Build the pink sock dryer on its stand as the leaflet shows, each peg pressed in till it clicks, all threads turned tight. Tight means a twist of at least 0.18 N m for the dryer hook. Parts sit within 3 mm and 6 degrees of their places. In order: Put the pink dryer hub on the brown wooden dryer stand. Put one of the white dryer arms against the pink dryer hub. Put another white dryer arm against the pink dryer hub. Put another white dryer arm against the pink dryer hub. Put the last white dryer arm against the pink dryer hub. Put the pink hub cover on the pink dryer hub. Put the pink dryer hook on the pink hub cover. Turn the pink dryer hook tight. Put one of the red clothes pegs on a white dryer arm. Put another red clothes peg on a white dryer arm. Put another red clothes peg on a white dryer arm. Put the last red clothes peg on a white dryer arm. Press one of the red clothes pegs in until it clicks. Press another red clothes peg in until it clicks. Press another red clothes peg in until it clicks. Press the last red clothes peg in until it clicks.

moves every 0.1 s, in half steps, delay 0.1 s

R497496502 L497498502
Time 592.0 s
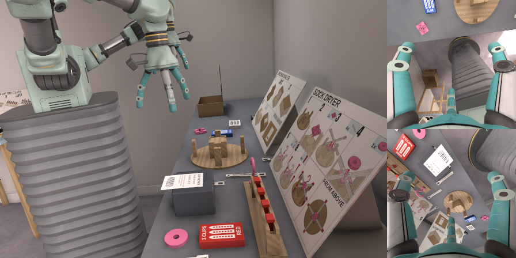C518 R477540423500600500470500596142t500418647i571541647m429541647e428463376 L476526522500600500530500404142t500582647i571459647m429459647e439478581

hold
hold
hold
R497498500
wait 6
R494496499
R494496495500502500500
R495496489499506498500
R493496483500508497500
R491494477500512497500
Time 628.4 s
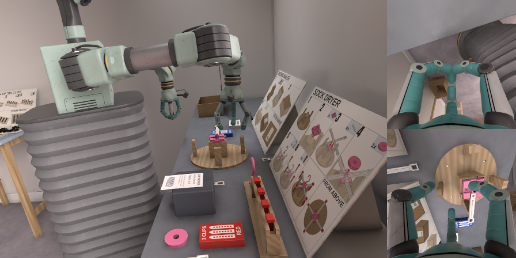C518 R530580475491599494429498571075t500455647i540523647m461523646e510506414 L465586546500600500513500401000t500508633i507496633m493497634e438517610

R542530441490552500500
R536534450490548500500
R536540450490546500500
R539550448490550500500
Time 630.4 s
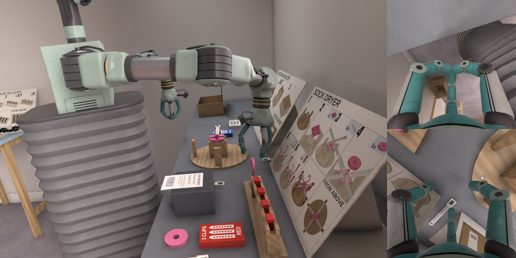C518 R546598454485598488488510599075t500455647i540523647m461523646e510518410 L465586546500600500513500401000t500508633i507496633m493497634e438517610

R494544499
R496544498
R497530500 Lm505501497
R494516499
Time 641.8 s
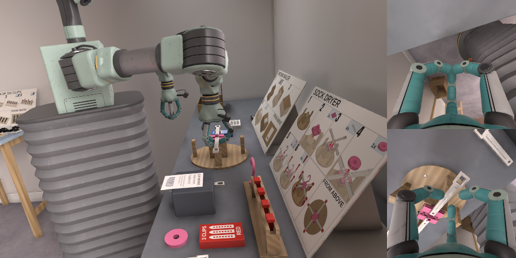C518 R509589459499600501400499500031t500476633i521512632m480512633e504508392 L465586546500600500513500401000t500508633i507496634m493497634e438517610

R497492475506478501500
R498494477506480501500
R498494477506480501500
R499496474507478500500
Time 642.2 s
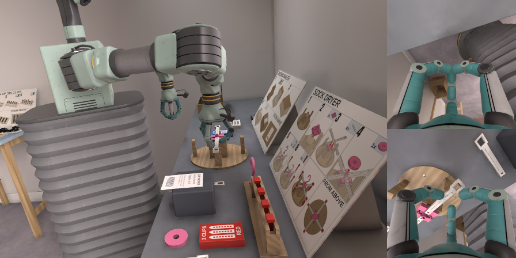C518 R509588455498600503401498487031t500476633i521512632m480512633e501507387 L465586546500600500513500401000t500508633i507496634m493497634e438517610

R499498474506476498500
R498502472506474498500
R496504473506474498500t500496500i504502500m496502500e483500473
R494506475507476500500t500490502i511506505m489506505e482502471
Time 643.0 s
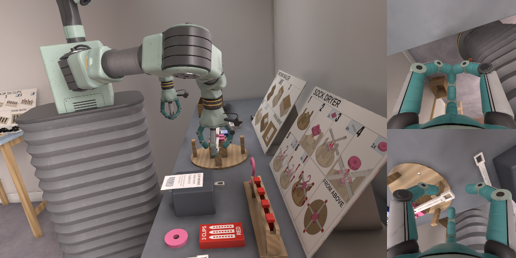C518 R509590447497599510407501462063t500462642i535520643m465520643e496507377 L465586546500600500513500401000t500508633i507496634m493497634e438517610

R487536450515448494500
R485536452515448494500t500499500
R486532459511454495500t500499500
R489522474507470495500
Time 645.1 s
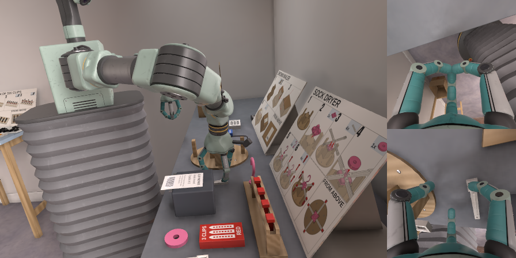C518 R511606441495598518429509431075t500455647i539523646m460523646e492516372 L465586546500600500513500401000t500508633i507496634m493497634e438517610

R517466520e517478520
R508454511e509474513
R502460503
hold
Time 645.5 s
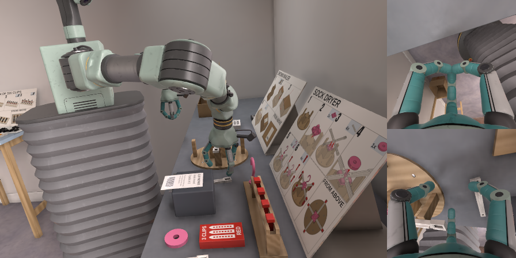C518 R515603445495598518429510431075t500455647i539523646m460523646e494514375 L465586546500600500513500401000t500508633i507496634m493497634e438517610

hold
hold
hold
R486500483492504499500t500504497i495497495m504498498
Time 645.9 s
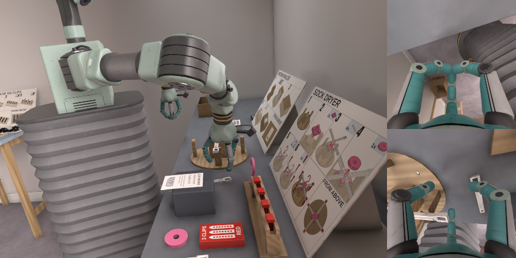C518 R515600445495598518429510431075t500455647i539523646m460523646e494512375 L465586546500600500513500401000t500508633i507496634m493497634e438517610

R471506466484510499500t500509492i489493487m510494489
R456512448476516497500t500512488i489493488m512493487
R450518440472520495500t500511489i491494491m510494489
R456522445475518496500t500509494i497498497m504497495
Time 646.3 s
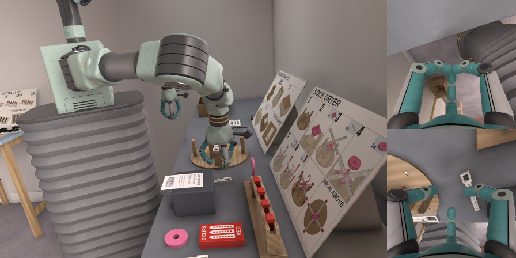C518 R511601440497599511425505434050t500466637i527516634m472516636e493512373 L465586546500600500513500401000t500508633i507496634m493497634e438517610

R466522458479514495500i497498499m503498498
R479516473t500503499i498499500m503498500
Rt500496504i496498499m504498499
Rt500493503i499499500m502499500
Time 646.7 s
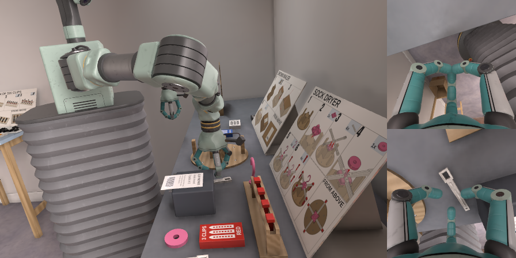C518 R506605433500600501421500439039t500473633i524514633m476514633e492512372 L465586546500600500513500401000t500508633i507496634m493497634e438517610

Rt500502499
hold
hold
R497516502
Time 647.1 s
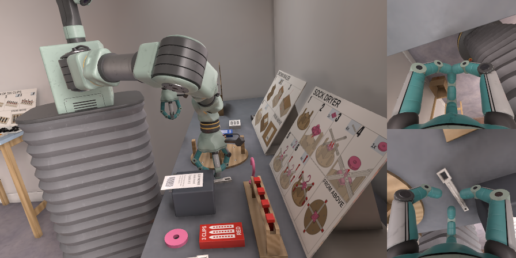C518 R506605432500600500420500439037t500473633i523513632m477513632e492513372 L465586546500600500513500401000t500508633i507496634m493497634e438517610

R497534502
R497546502
R498546501
R498532501
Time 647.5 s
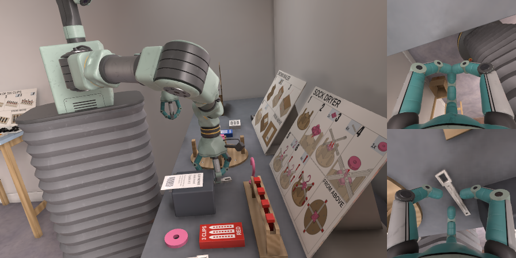C518 R506610433500600500420500439037t500474633i523513632m477513632e493515373 L465586546500600500513500401000t500508633i507496634m493497634e438517610

hold
hold
Rt500503500i496498500m504498500
Rt500504500
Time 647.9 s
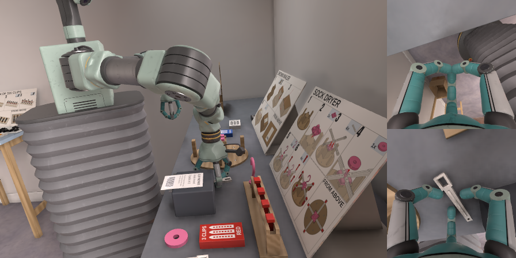C518 R506613433500600500420500439036t500474633i523513632m477513632e493517374 L465586546500600500513500401000t500508633i507496634m493497634e438517610

Rt500504500i496498500m504498500
Rt500503500i496498500m504498500
Rt500503500i496498500m504498500
Rt500503500i496498500m504498500
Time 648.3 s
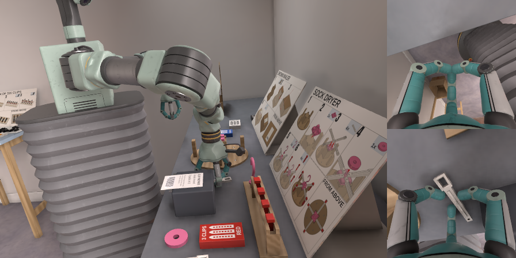C518 R506613433500600500420500439026t500478632i518510632m482510632e493517374 L465586546500600500513500401000t500508633i507496634m493497634e438517610

Rt500503500i496498500m504498500
Rt500504500i500500501m501499500
Ri501501500m499500500
Rt500504500
Rt500499500i499500500m501500500
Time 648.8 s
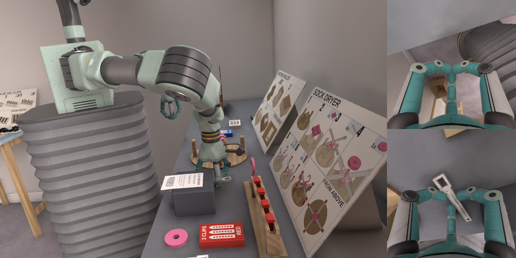C518 R506613433500600500420500439020t500482632i516509633m484509632e493517374 L465586546500600500513500401000t500508633i507496634m493497634e438517610

Rt500500499i496497498m504498498
Rt500502498i493495496m507497496
Ri494496497m506497497
Rm504499498
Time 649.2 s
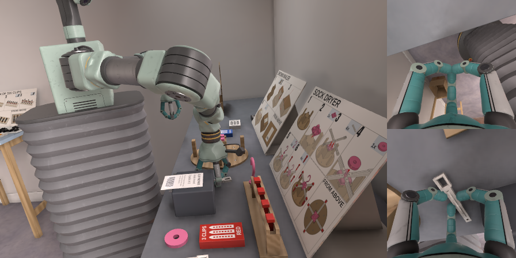C518 R506613433500600500420500439018t500483632i516509632m485508631e493518374 L465586546500600500513500401000t500508633i507496634m493497634e438517610

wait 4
Lm505502497
hold
hold
R497486500
R498472501
R503450508500502500500m504501499
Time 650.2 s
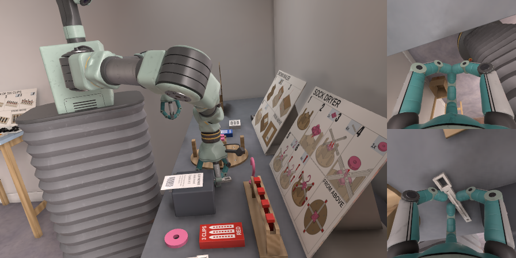C518 R506613433500600500420500439017t500483632i516509632m486507631e493517374 L465586546500600500513500401000t500508633i507497634m493497634e438517610

R508432514e506460505
R514410527500506500500i495496497
R520396535500506500500
R519400538500508500500i494497497m504499498
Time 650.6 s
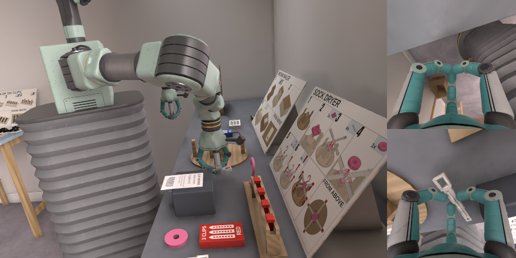C518 R507602435500600500419500441017t500483632i516509632m487507631e493512374 L465586546500600500513500401000t500508633i507497634m493497634e438517610

R521410537500508500500
R523414540500508500500
R530412550500510500500
R542410573500512500500
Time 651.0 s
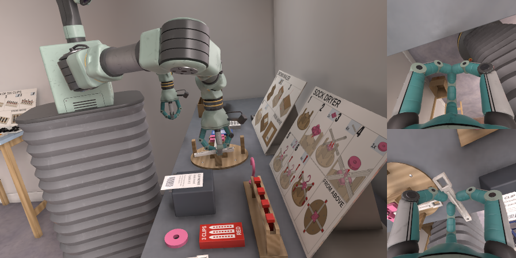C518 R511588441500600500417500444017t500484632i516509632m487506631e495505376 L465586546500600500513500401000t500508633i507497634m493497634e438517610

R553416592500514500500
R556436600500512500500e545460595
R555458596500510500500
R548478586500508500500i495497497
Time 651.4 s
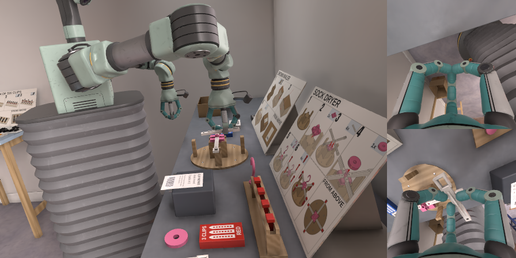C518 R519577454500600500413500450017t500484632i516509632m487506631e501498387 L465586546500600500513500401000t500508633i507497634m493497634e438517610

R545490578502508499500
R549504583502510499500
R554514591502510499500 Lm505501497
R550526585502510499500
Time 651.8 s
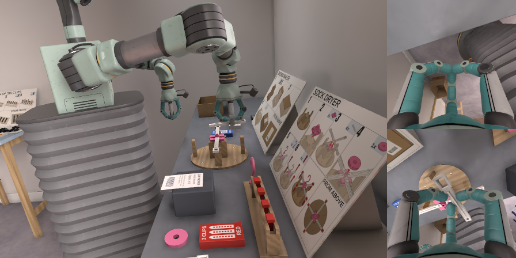C518 R527575467500600500411500454017t500484632i516509632m487506631e506496400 L465586546500600500513500401000t500508633i507497634m493497634e438517610

R540534570502508499500
R527544549502506499500
R519552533502506499500
R512556521
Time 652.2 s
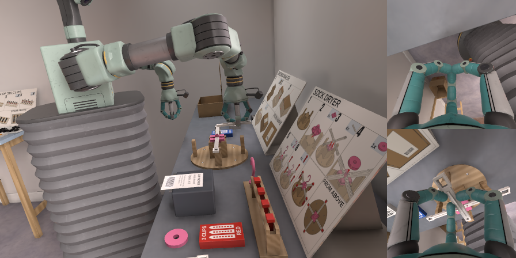C518 R534581478500600501409500458017t500484632i516509632m487506631e510501413 L465586546500600500513500401000t500508633i507496634m493497634e438517610

R506556513
R502540506
R500522503
hold
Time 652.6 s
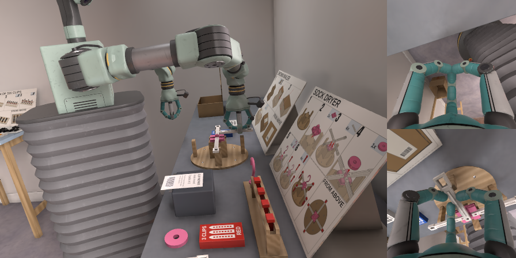C518 R535589481500600501409500459017t500484632i516509632m487506631e511507417 L465586546500600500513500401000t500508633i507496634m493497634e438517610

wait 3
Rm504500498
R499498498
R499498496
Ri495496497
hold
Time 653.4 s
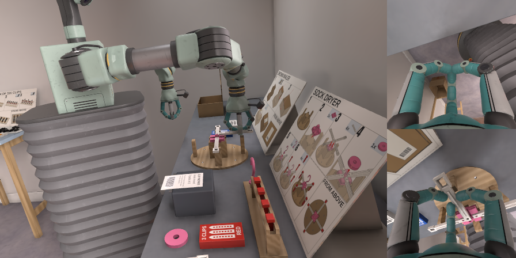C518 R535590481500600501409500459017t500484632i516509632m487506631e511508418 L465586546500600500513500401000t500508633i507496634m493497634e438517610

hold
hold
R498506501501502502500
R498514501
R498520501502502503500
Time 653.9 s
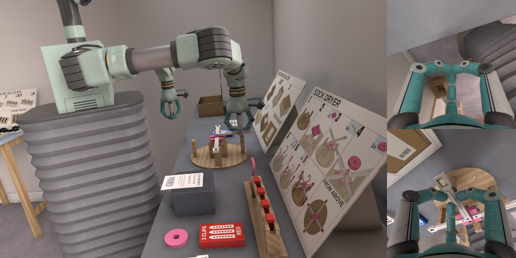C518 R535591480500600501408500460017t500484632i516508632m487506631e511508417 L465586546500600500513500401000t500508633i507496634m493497634e438517610

R497518500
R497512500
R497506500500500500500i496498498m503500499
Rt500501500i499499500m501500500
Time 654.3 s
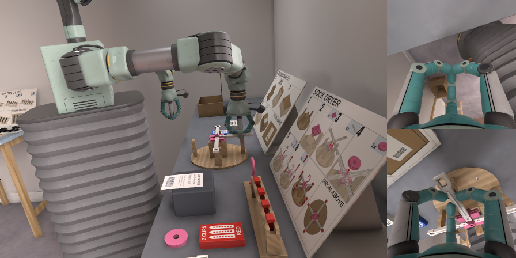C518 R535594481498600502408499460017t500484632i516508632m487506631e511510418 L465586546500600500513500401000t500508633i507496634m493497634e438517610

Rt500499500i501500500m499500500
Rt500497500i502501500m498501500
Rt500496500i503502500m497502500
Rt500495500i504502500m496503500
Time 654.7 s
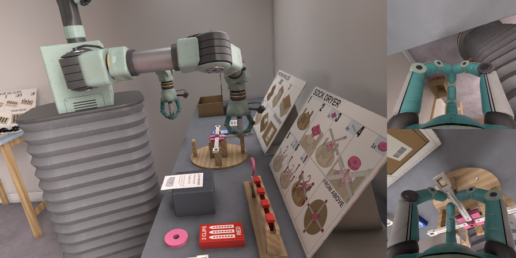C518 R535594481498600502408499460020t500482632i517509631m485507631e511510418 L465586546500600500513500401000t500508633i507496634m493497634e438517610

Ri504502501
Rt500497500i504502501
Ri503502501
Rt500499501i500501501m498501501
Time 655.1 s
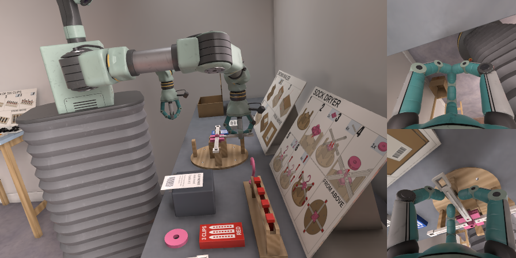C518 R535594481498600502408499460028t500477631i521511632m482509631e511510418 L465586546500600500513500401000t500508633i507496634m493497634e438517610

Rm498502501
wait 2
R498484497
R497472495
R488462476
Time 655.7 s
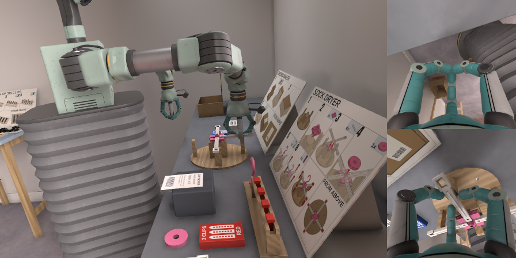C518 R535594481498600502408499460030t500476633i520512633m480511632e511510418 L465586546500600500513500401000t500508633i507496634m493497634e438517610

R475462454t500497500i502502500m497502500
R457470415500498500500
R441476382
R429486354500496500500
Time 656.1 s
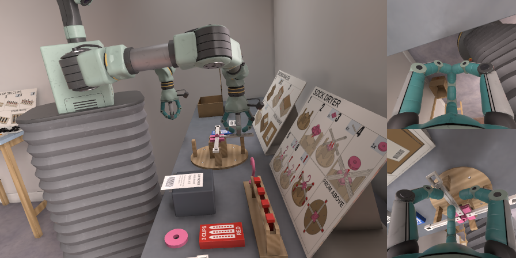C518 R533588475499600502408500460034t500474632i522513633m478512632e510506411 L465586546500600500513499401000t500508633i507496634m493497634e438517610

R421490343498496501500i501500500
R419494337498496501500
R418496338498496501500
R418496338498496501500
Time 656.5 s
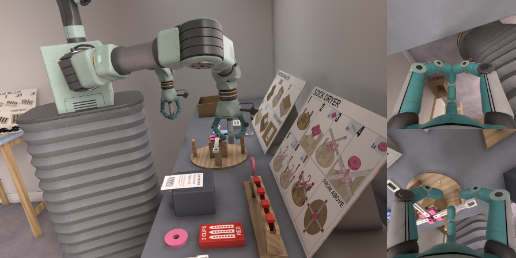C518 R522587452499600502409500458037t500473633i523513633m477513632e502504388 L465586546500600500513500401000t500508633i507496634m493497634e438517610

R418498338e388502354
R418498338499496498500e372512363 Lm504501497
R418498338499496498500e353530364
R416498339e334548375
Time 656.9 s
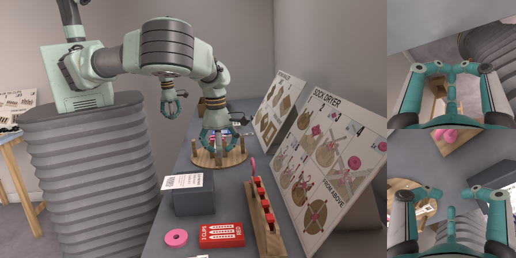C518 R510587427499600501410500457037t500473633i523513633m477513632e485505364 L465586546500600500513500401000t500508633i507496634m493497634e438516610

R416498339498496501500
R418498338498496501500
R416500339498494501500
R416506339
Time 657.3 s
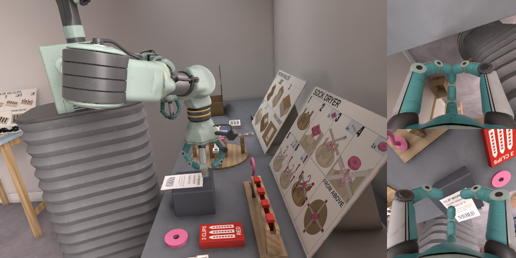C518 R497587401500600501411500455037t500473633i523513633m477513632e457513345 L465586545500600500513500401000t500508633i507496633m493497633e438517610

R418514342497496500500e313552468
R425524352497496500500e336536483
R432530369e367524496
R447534398e402514500
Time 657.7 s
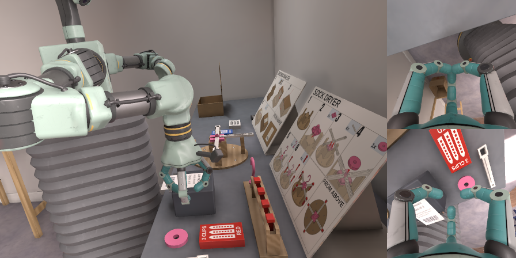C518 R485589377500600501412501453037t500473633i523513633m477513632e427521338 L465586545500600500513500401000t500508633i507496633m493497633e438517610

R459536421497498500500e433508503
R466546434497498500500e452510505
R466554438e457514506
R470560447e469514505
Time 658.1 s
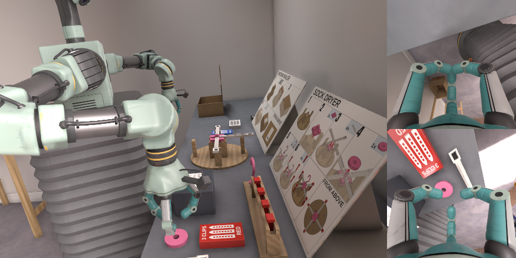C518 R478595362500600501412500452037t500473633i523513633m477513632e413523338 L465586545500600500513500401000t500508633i507496633m493497633e438517610

R477556460499498498500e482518505
R487540478
R493520490
R496506498
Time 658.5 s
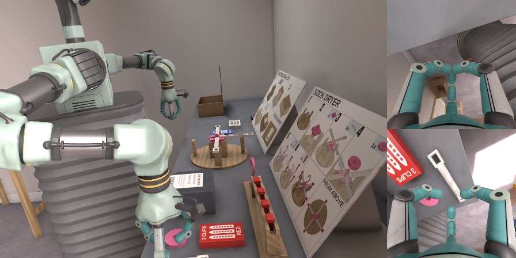C518 R474604355500600500413500451037t500473633i523513633m477513632e409525339 L465586545500600500513500401000t500508633i507496633m493497633e438517610

hold
hold
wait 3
R498496504
Lm505502497
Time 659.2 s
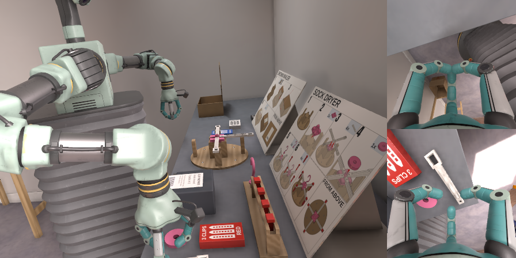C518 R474605354500600500413500451037t500473633i523513633m477513632e408526339 L465586545500600500513500401000t500508633i507496633m493497633e438517610

hold
hold
hold
R498516501
R500532500501500502500
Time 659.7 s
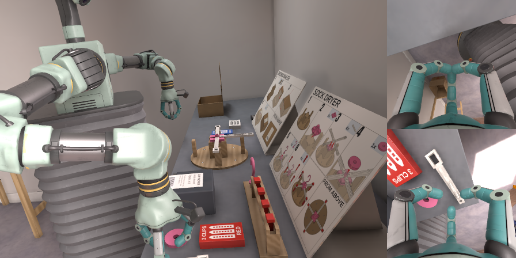C518 R474605354500600500413500451037t500473633i523513633m477513632e408526339 L465586545500600500513500401000t500508633i507497633m493497634e438517610

R501544502
R501544502
R501530502
R498516501
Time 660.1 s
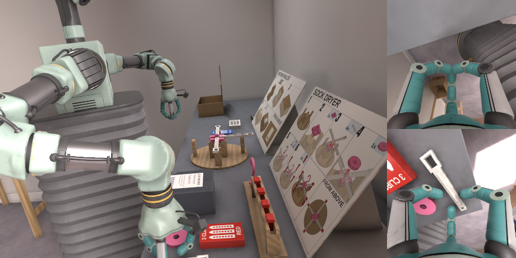C518 R475612355499600500413500451037t500473633i523513633m477513632e411527339 L465586545500600500513500401000t500508633i507497633m493497634e438517610

hold
Rt500505500i496498500m504498500
hold
Ri496498500m504498500
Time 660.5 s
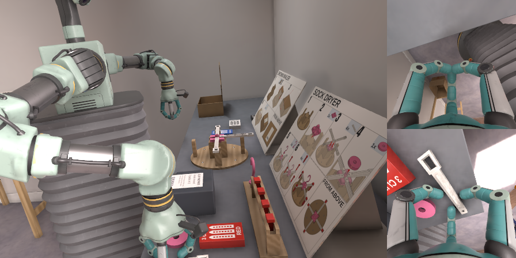C518 R475613355500600500413500451033t500476632i521512632m479512632e411528339 L465586545500600500513500401000t500508633i507497633m493497634e438517610

Rt500503500i496498500m504498500
Ri496498500m504498500
Rt500503500i496498500m504498500
Rt500503500i496498500m504498500
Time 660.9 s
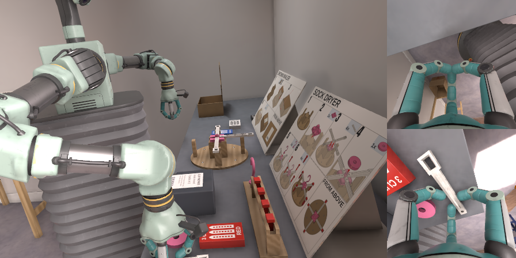C518 R475613355500600500413500451023t500480632i517510632m483510632e411528339 L465586545500600500513500401000t500508633i507497633m493497634e438517610

Rt500504500i501500500m504498500
Rt500504500m499500500
Rt500504500
Rt500504500
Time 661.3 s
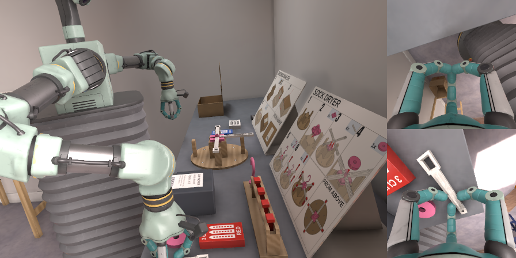C518 R475613355500600500413500451020t500484632i517510632m485508632e411528339 L465586545500600500513500401000t500508633i507497633m493497634e438517610

Rt500499500i499499500m502499500
Rt500500499i496497498m505498498
Rt500501498i494496497m507497497
Rm505498497
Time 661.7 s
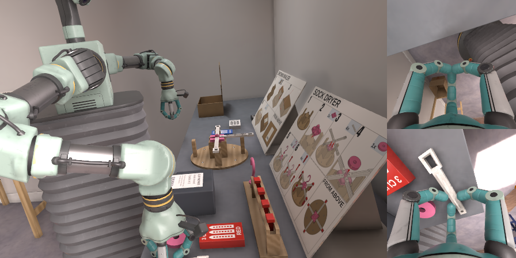C518 R475613355500600500413500451018t500484632i517509632m486508632e411528339 L465586545500600500513500401000t500508633i507497633m493497634e438517610

Rt500503499m504498498
hold
Rm503500499
hold
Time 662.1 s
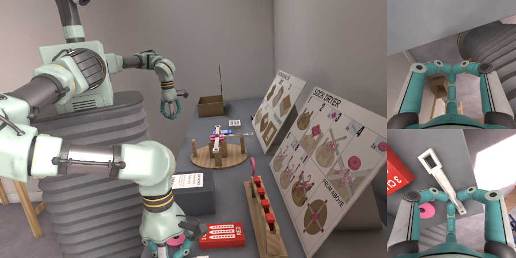C518 R475613355500600500413500451016t500485632i516509632m487506631e411528339 L465586545500600500513500401000t500508633i507497633m493497634e438517610

hold
R498486501e498504501
R498474504500498500500 Lm505501497
R502458513499490498500
R508446529500478500500
R518430553500460500500
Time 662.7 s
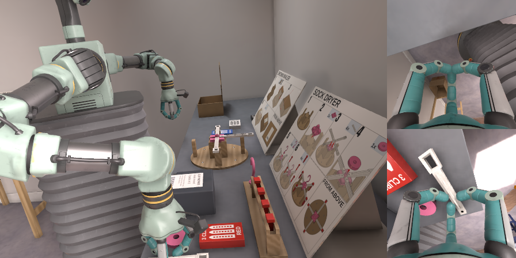C518 R475611355500600500414500450016t500486632i516509632m487506631e411528339 L465586545500600500513500401000t500508633i507496633m493497634e438517610

R527418576500442500500e550462491
R536406600500426500500i495496498m503501499e570462492
R541400613500414500500e590462495
R542398622500408500500e609464502
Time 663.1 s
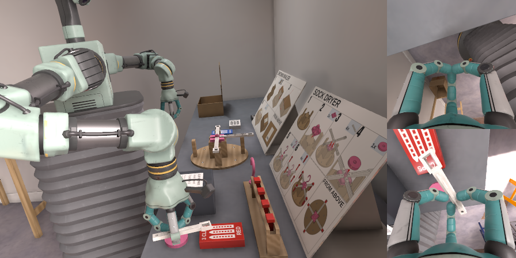C518 R479599365500600500429500429016t500486632i516509632m487506631e416522338 L465586545500600500513500401000t500508633i507496633m493497634e438517610

R541400625498406501500e619470506
R543400627500406500500
R544402625500406500500
R543404627500404500500
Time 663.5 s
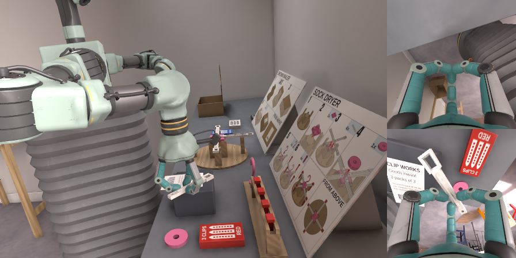C518 R486584383500600499472499404016t500485632i517509632m487506631e433517338 L465586545500600500513500401000t500508633i507496633m493497634e438517610

R541412628501404502500i495496496
R536424631501404502500
R532438632501406502500
R527458635500406500500
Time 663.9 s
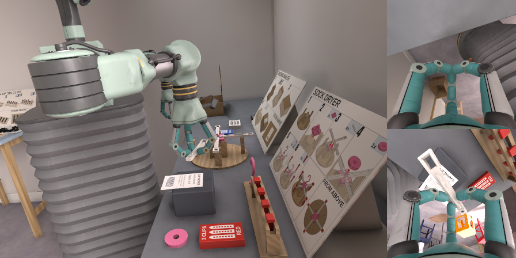C518 R493570403500600499523499403016t500485632i516509632m487507631e455511344 L465586545500600500513500401000t500508633i507496633m493497634e438517610

R522474639500406500500e641458592
R517496642500404500500e638462609
R514512644500404500500
R508532646501406502500
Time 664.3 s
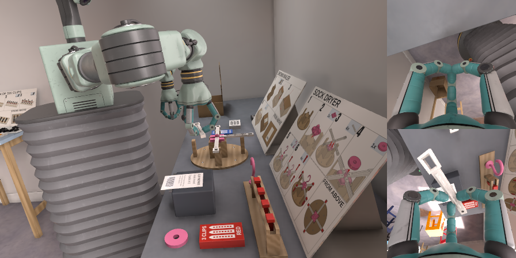C518 R497565424500600499567499426016t500485632i517509632m487507631e477505357 L465586545500600500513500401000t500508633i507496633m493497634e438516610

R503544650501406502500
R499554652501406502500
R499558652503406500500
R499562652503406500500
